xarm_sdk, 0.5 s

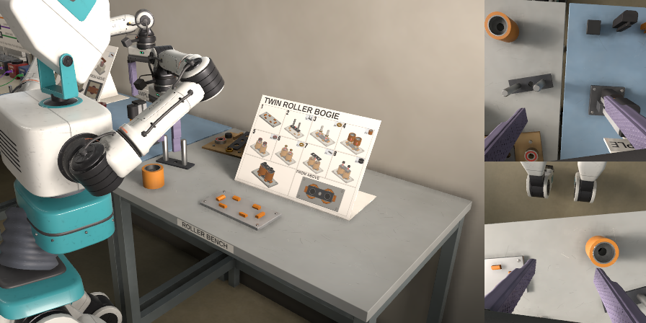R 388 48 974, 0 -1 -100, 5 100 -1, 92. L 495 350 1037, 0 0 -100, -38 93 0, 122. Base. Camera -307 -1172 1519, 57 71 -40, 78 -62 1
right.set_servo_cartesian([387.6, 48.3, 974.1, -179.6, -0.1, 177.1])
right.set_gripper_position(611)
left.set_servo_cartesian([494.5, 349.8, 1036.6, -179.8, -0.2, -157.9])
left.set_gripper_position(810)
base.move(0.0, 0.0, 0.0)

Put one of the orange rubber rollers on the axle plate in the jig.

right.set_servo_cartesian([376.3, 131.7, 901.0, -180.1, 0.1, 176.2])
left.set_servo_cartesian([494.7, 349.7, 1036.7, -179.8, -0.2, -158.0])
